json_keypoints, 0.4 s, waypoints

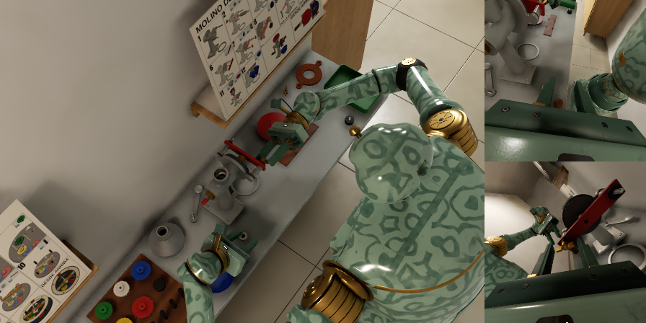R 461 -26 950, -1 100 0, 80 1 -60, 44. L 370 182 934, -1 -79 -61, -100 2 0, 37. Base. Camera -13 539 2315, 34 -34 -88, -79 -62 -7
{"right": {"points": [462.2, -145.6, 949.9, 435.3, -25.8, 969.0, 486.7, -25.4, 930.7]}, "left": {"points": [372.1, 276.9, 1006.8, 342.1, 182.2, 933.6, 398.8, 181.3, 933.6]}, "base": [0.0, 0.0, 0.000]}

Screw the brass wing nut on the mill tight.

{"right": {"points": [462.0, -145.8, 950.9, 429.8, -26.2, 942.0, 491.9, -25.5, 958.3]}, "left": {"points": [371.9, 276.8, 1007.0, 342.0, 182.2, 933.8, 398.6, 181.3, 933.8]}, "base": [0.0, 0.4, 0.000]}
